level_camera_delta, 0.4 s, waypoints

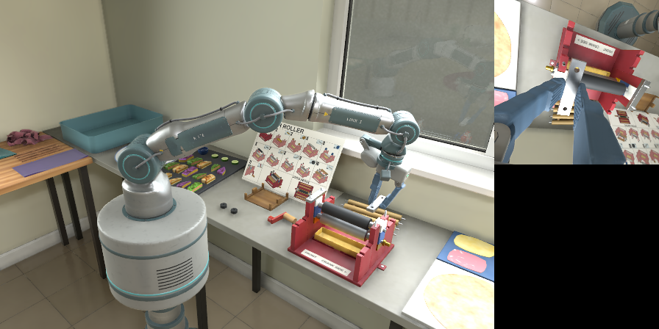R 387 607 1014, -14 98 11, -74 -17 65, 21. Base. Camera 838, 0 43 90, 100 0 0

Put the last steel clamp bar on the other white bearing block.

R505500497500500500489 B500500500
